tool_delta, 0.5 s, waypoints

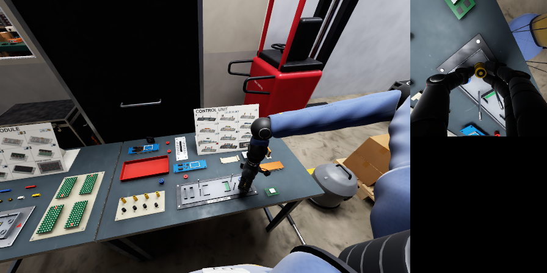R 211 732 410, -2 100 -3, -49 -4 -87, 17, tips 0 -20 176, 15 20 179, -15 20 178. Base. Head -12 43. Camera 776, 0 68 73, 100 0 0

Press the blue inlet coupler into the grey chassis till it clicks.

R500500498500500500510t500494500i500504499m500505500 B500500500 E499500
